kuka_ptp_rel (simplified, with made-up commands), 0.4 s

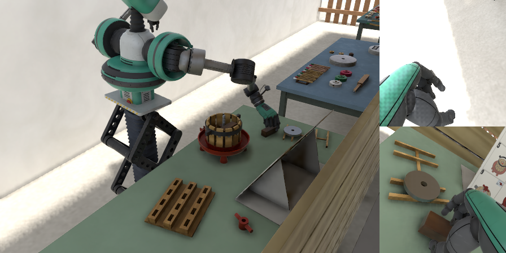R joints 77 45 -114 74 51 -83 147, 490 -427 792, 9 -14 -99, -13 -98 13, 32, tips 15 15 124, 15 79 125, 6 43 74, -10 40 66, -22 39 60. L joints 35 65 0 103 54 -96 27, 482 467 1154, -1 -1 -100, -94 -34 1, 22, tips 15 -21 124, 15 -73 125, 7 -43 74, -10 -40 66, -21 -39 59. Torso joints 323. Base. Camera -825 -1187 1695, 59 62 -52, 71 -70 -3

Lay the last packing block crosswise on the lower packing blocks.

R: GRIP(1.8)
R: SET_thumb({thumb_x 0.5, thumb_y 9.8, thumb_z 0.1})
R: SET_index({index_x 0.5, index_y -11.3, index_z 0.1})
L: GRIP(22.5)
